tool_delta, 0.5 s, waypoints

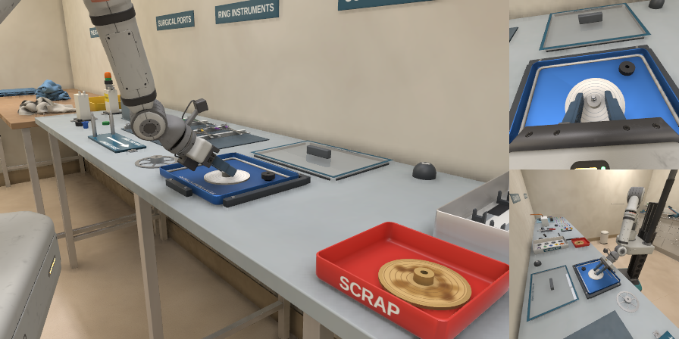R -72 268 896, 65 61 45, 56 0 -83, 36. Camera 294, 0 29 96, 100 1 0

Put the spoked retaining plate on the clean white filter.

R520499484
